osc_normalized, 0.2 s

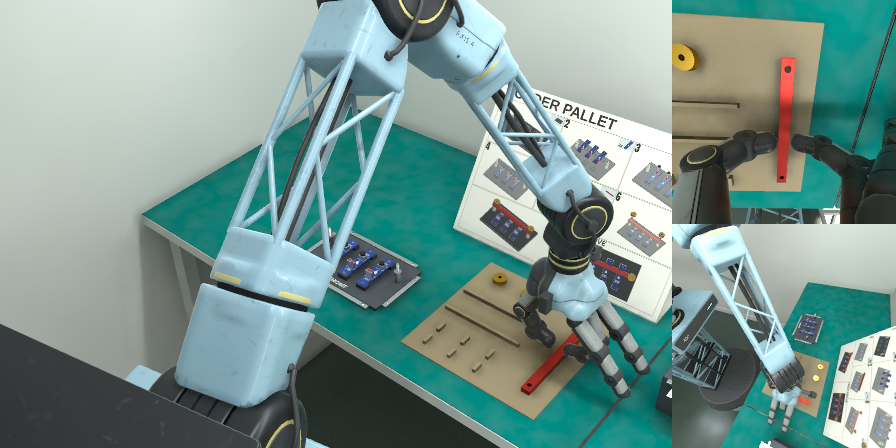R 651 -177 24, -1 -2 -100, -22 -97 2, 16, tips 0 -21 158, 30 124 157, 0 18 160, -30 124 157. Camera -319 -404 1022, 67 43 -61, 50 -86 -6

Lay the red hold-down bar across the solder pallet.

[-0.007, -0.010, -0.028, 0.000, 0.000, 0.000, 0.71, 0.000, 0.000, 0.000, 0.000, 0.000, 0.000, 0.000, 0.000, 0.000, 0.000, 0.000, 0.000]
